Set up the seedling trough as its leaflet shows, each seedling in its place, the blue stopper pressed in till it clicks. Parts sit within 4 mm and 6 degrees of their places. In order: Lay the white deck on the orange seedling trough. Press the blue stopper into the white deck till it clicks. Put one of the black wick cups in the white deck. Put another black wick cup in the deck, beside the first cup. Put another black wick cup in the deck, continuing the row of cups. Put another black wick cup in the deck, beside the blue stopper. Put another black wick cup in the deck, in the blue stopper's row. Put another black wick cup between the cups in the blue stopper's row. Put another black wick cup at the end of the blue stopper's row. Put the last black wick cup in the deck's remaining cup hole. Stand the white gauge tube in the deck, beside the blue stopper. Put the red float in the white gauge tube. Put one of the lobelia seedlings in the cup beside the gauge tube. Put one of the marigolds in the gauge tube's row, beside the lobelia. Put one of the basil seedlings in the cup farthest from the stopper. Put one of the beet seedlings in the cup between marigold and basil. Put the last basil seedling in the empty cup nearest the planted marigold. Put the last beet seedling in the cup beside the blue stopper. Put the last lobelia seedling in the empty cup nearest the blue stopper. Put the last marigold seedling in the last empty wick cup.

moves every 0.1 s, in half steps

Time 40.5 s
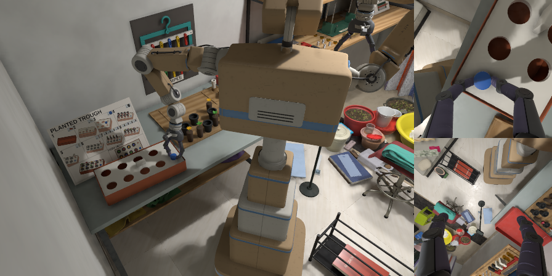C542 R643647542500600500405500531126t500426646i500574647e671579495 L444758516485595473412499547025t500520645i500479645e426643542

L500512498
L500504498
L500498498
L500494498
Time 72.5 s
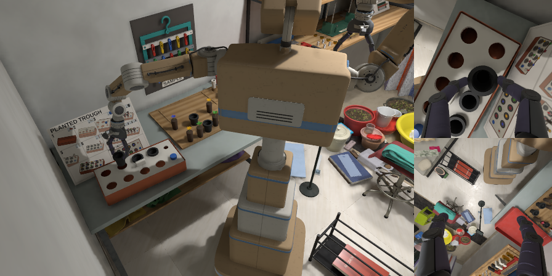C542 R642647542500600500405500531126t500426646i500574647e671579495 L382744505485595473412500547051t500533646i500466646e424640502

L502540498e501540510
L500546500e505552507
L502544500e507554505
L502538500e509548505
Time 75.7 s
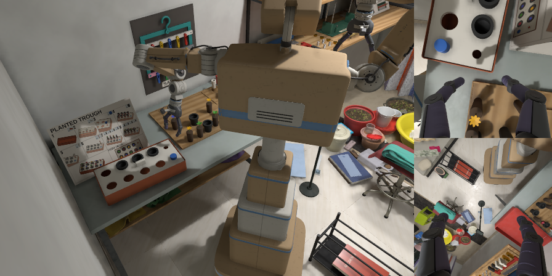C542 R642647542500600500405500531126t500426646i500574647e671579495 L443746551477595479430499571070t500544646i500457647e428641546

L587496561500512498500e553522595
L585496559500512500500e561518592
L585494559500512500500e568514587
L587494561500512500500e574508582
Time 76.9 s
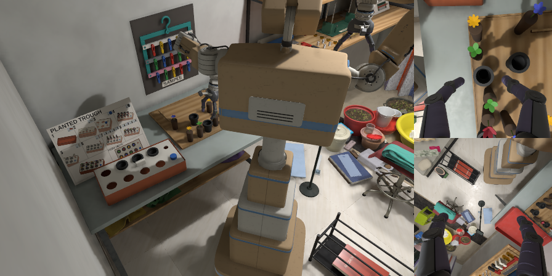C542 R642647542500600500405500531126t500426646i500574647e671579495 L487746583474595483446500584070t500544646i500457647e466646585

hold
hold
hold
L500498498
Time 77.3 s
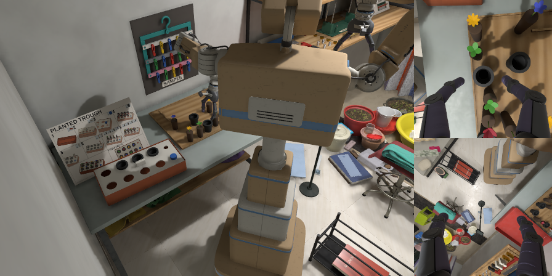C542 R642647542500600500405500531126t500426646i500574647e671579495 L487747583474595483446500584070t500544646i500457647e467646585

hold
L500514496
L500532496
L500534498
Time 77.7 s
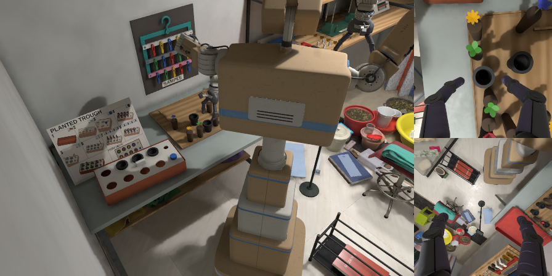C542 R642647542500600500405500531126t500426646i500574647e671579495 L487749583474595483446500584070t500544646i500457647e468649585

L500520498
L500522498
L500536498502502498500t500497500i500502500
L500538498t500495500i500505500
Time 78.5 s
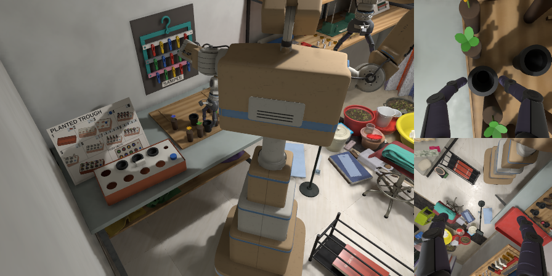C542 R642647542500600500405500531126t500426646i500574647e671579495 L487762583474595484447500585058t500537646i500463647e470655584

Lt500495500i500505500
Lt500499500i500502500
L502490498t500495499i500509498
L502480498t500490498i500517497
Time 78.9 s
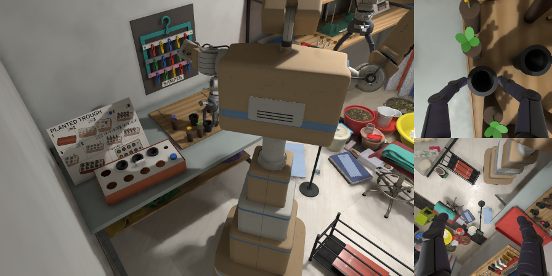C542 R642647542500600500405500531126t500426646i500574647e671579495 L487761583474595484447500585054t500535646i500464647e470655584

L500458498t500486497i500521495
L500432498
L498408496498498500500t500485497i500520496e480442504
L491394493e478424502
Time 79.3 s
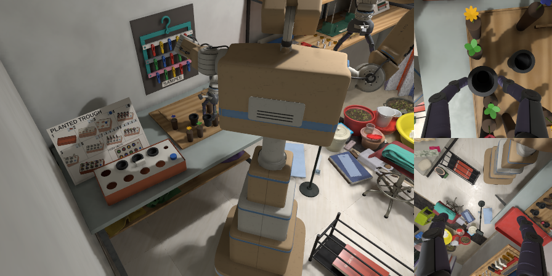C542 R642647542500600500405500531126t500426646i500574647e671579495 L487748583475595484447500585051t500534646i500466646e466647584

L471402477498492502500e465424492
L447422458498486502500i500521495e440436471
L427456440498482500500e422464452
L417488429498480500500
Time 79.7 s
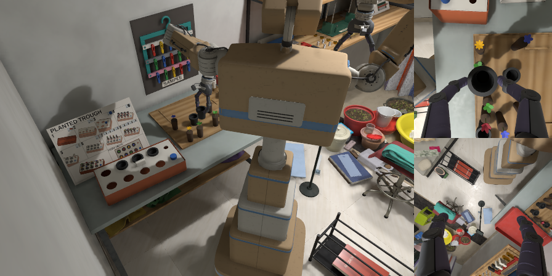C542 R643647542500600500405500531126t500426646i500574647e671579495 L477733575476595482440500580051t500534646i500466646e453634578

L415504423498478502500
L419508421498478502500
L422508416500478500500
L426508412500478500500
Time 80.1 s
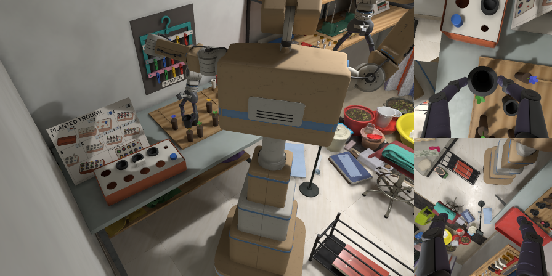C542 R642647542500600500405500531126t500426646i500574647e671579495 L459734559479595478427500569051t500534646i500466646e434637559

L431508409498478502500
Re496500502 L433508407498478502500e452506383
L439508408500478500500e463484389
L439506404500478502500e476464396
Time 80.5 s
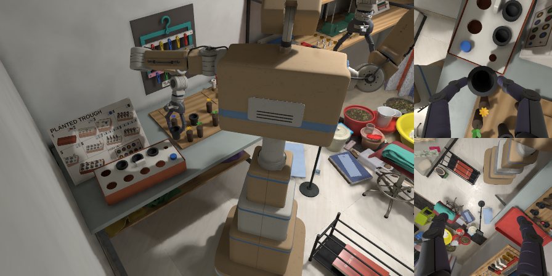C542 R642647542500600500405500531126t500426646i500574647e671579495 L445737539484595474417501556051t500534646i500466646e424638534

L443506404500478502500e489452407
L447508403500480502500e495458406
L451508403502480502500e502462409
L462508410502480500500e507470419
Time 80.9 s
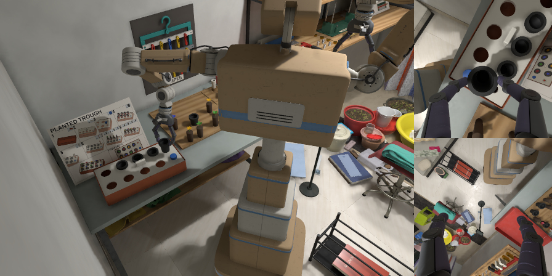C542 R642647542500600500405500531126t500426646i500574647e670579495 L434739519487595472409500542051t500534646i500466646e422629514

L471508425500484500500e509484435
L480510446500490500500e507494457
L490508467500494500500e503496477
L496508486e501506492
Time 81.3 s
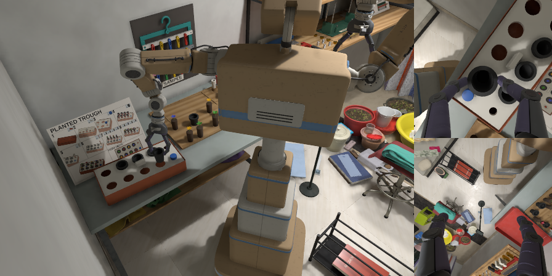C542 R642647541500600500405500531126t500426646i500574647e671579495 L429742507489595471406500535051t500534646i500466646e424627504

L502506496e500506498
Le500504500
hold
hold
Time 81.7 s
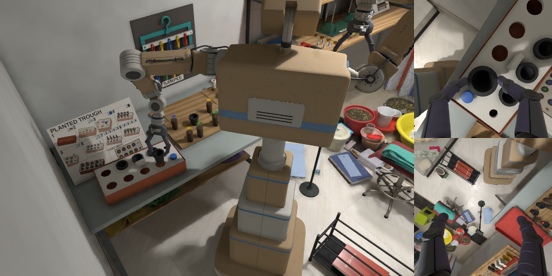C542 R642647542500600500405500531126t500426646i500574647e670579495 L429743507489595471406500534051t500534646i500466646e424628504

L502512498
L502528496
L500540496
L494542501
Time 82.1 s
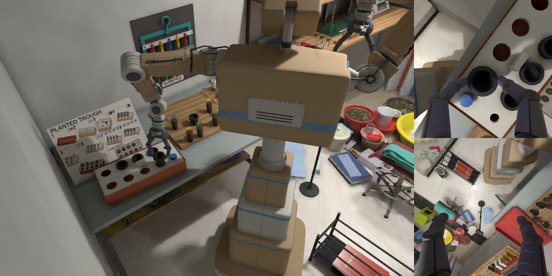C542 R642647542500600500405500531126t500426646i500574647e670579495 L429748506489595470406500534051t500534646i500466646e423632507

L479524508503500506500e493500581
Re504496502 L489516505502502504500e499484633
L515520494500500498500e508502622
L519524492e510524569
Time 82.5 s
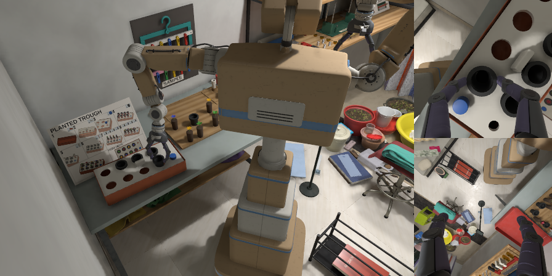C542 R642647542500600500405500531126t500426646i500574647e671579495 L427754507488595471406499535051t500532646i500465646e423633528

L509516493e506516532
L501510494502500498500e502512518
L504508496t500490498i500517497e502510516
L504504498500500500500t500496499i500506499e502510514
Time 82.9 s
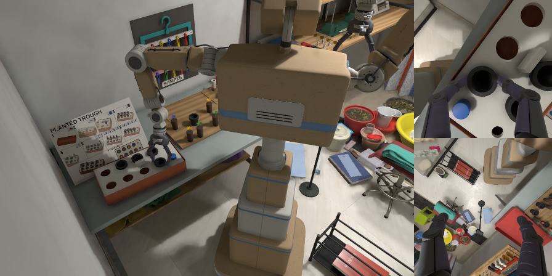C542 R642647541500600500405500531126t500426646i500574647e671579495 L428757506490595471406500534051t500533646i500465646e424636534

L502502500t500501500i500499500e501504510
Lt500502500i500496500
Lt500504500i500494500
Lt500508500i500492500
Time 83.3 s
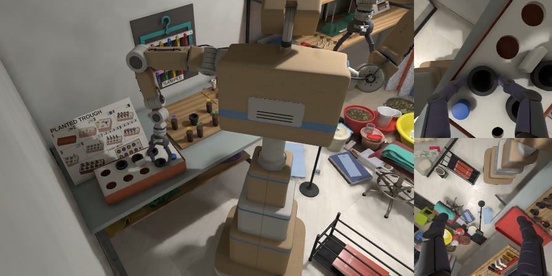C542 R642647542500600500405500531126t500426646i500574647e671579495 L429758506490595471406500534056t500536646i500463646e424637535

Lt500509500i500491500
Lt500508500i500492501
L502496498i500494501
L502486498t500499500i500495501
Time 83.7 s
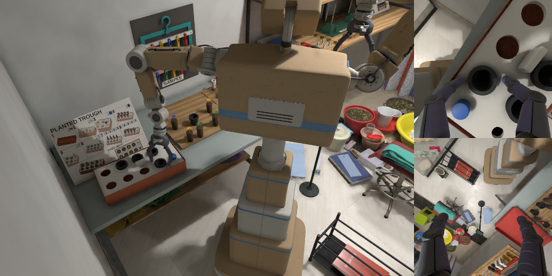C542 R642647542500600500405500531126t500426646i500574647e671579495 L428758506490595471406500534071t500545646i500457646e424636534

L505474507500496500500
L514464531500490500500t500497500i500504500e498466482
L525462558500484500500t500498500i500504500
L533468579500478502500t500501500i500501499
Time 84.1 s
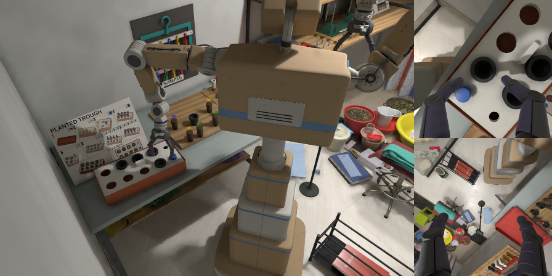C542 R642647541500600500405500531126t500426646i500574647e671579495 L431752513492595470404500528070t500543646i500456647e423631531

L539478594500474502500i500501500
L542484600500470500500
L542490600500470500500
L541492598500472500500
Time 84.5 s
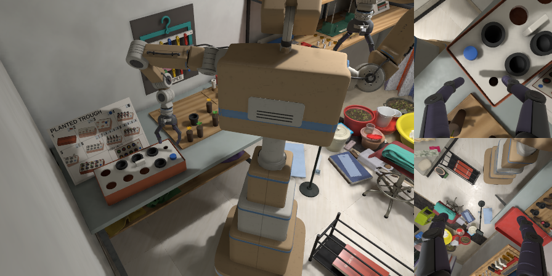C542 R642647542500600500405500531126t500426646i500574647e671579495 L438748531497595470401500510071t500544646i500456647e424634535

L541492596498472500500
L541492598498472500500
L541492598500472500500
L541492598502472500500
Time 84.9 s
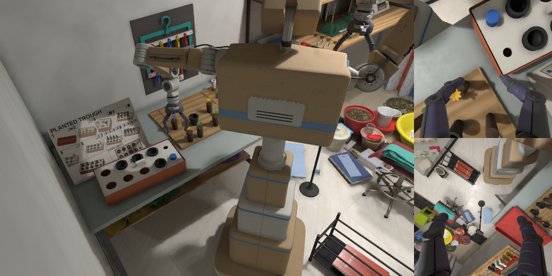C542 R642647542500600500405500531126t500426646i500574647e671579495 L448747555504595469401500487071t500544646i500457647e427640546

L541492596500472500500
L544492600500472500500
L542492600500472502500
L541494598502472502500
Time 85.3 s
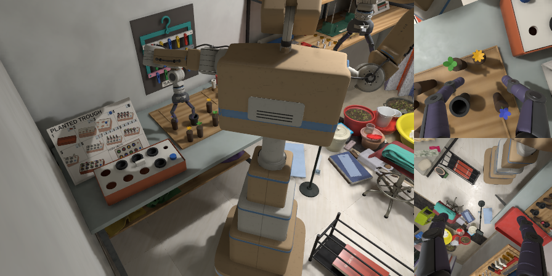C542 R642647542500600500405500531126t500426646i500574647e671579495 L456746577510595470406500466071t500544646i500457647e435647558

L541498592502472502500e554520566
L536504585500476500500
L530510571502480500500
L522520550502486502500
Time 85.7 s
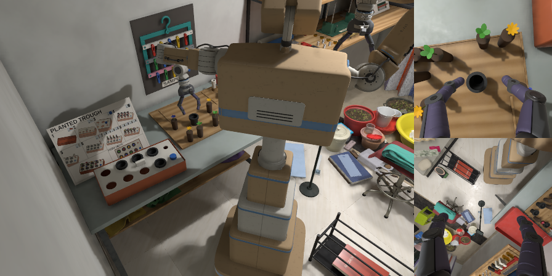C542 R642647542500600500405500531126t500426646i500574647e671579495 L464747596516595473414500450071t500544646i500457647e447651571

L513522527502492502500
L505516509
L500508500
hold
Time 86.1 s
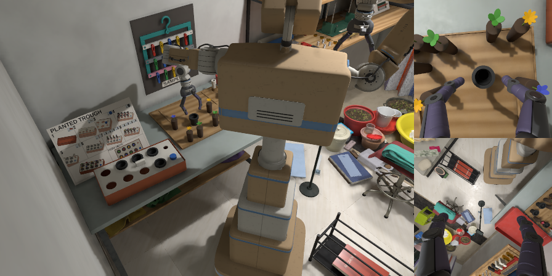C542 R642647542500600500405500531126t500426646i500574647e671579495 L466751600516595474415500447071t500544646i500457647e451654574

L502498496
hold
hold
L502512496
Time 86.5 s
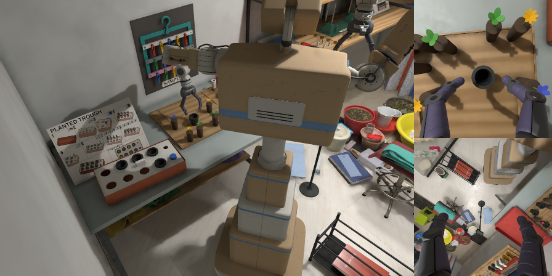C542 R642647542500600500405500531126t500426646i500574647e671579495 L466752600516595474415500447071t500544646i500457647e451654574

L502528496500498500500
L504534498
L502532498t500495500i500505500
L502524498
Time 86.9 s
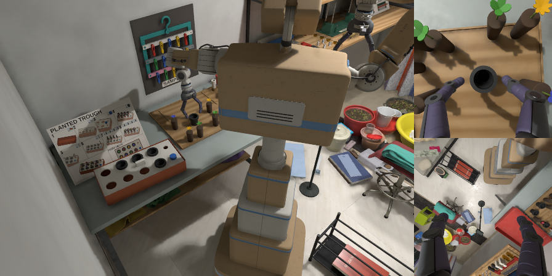C542 R642647542500600500405500531126t500426646i500574647e671579495 L466759600517595474416500446069t500543646i500457647e456659575

L502516496t500495500
Lt500495500i500505500
Lt500495500i500505500
Lt500495500i500505500
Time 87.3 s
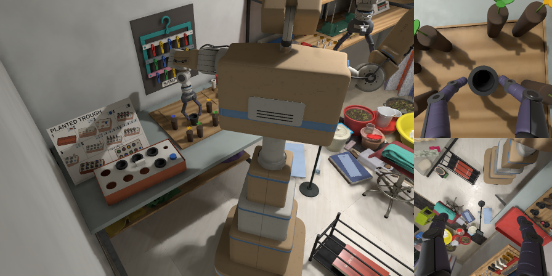C542 R642647542500600500405500531126t500426646i500574647e671579495 L466761600517595474416500446056t500536646i500463647e457660575

Lt500495500i500505500
Lt500499500i500502500
L502488496t500495499i500510498
L502476496t500490498i500517496
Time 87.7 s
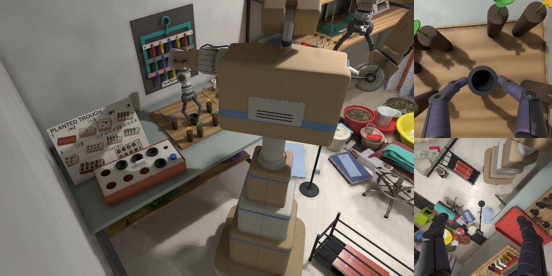C542 R642647542500600500405500531126t500426646i500574647e671579495 L466761600517595474416500446054t500535646i500465647e456660575

L500450496t500486497i500521495
L497428488
L484420468500504500500t500485496i500521495
L470424445500506500500t500485497
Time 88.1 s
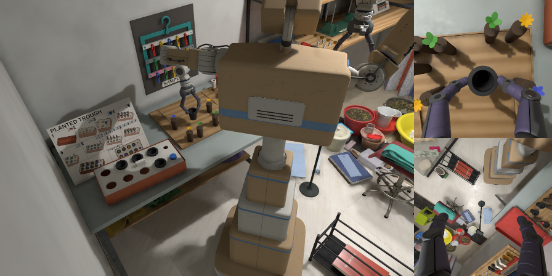C542 R642647542500600500405500531126t500426646i500574647e671579495 L464748597516595474415500447050t500534646i500467646e447652570

L455440427500508498500
L448460415498508498500
L445478410498508498500
L443486406498508500500
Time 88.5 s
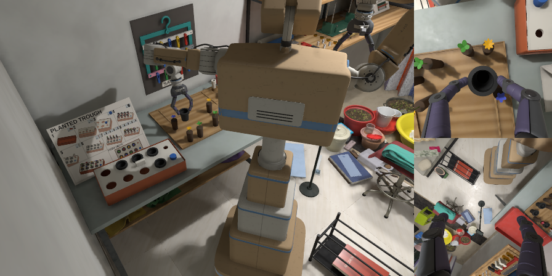C542 R642647542500600500405500531126t500426646i500574647e671579495 L453739580515595474412500452050t500533646i500467646e433643555

L443492408498510500500
L443494406500510500500
L445494408500508498500e474468434
L443494408498508498500e477470436
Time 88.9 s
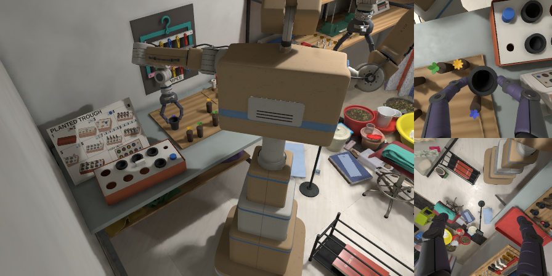C542 R642647542500600500405500531126t500426646i500574647e671579495 L441738561513595473409500458050t500533646i500467646e425636541

L441494406500510500500e482470434
L441492406500510500500
L445492410500508500500
L445494408500508500500
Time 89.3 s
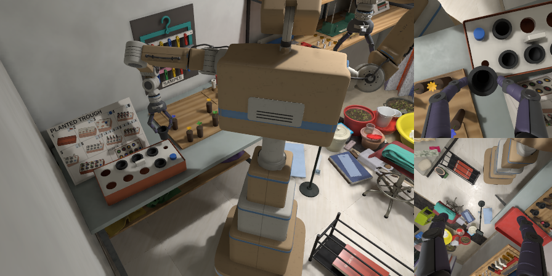C542 R642647542500600500405500531126t500426646i500574647e671579495 L429738542511595472407500464050t500533646i500467646e423629527

L443494408500510500500
L441494406500510500500
L443494410500508502500
L443494408500508502500e503482459
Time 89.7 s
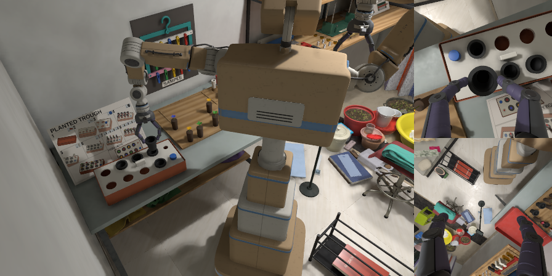C542 R642647542500600500405500531126t500426646i500574647e671579495 L418737524510595471405501470050t500533646i500467646e423622518

L443494410500510500500e504488461
L443494408500510500500
L443496408500508502500
L445498410500508502500
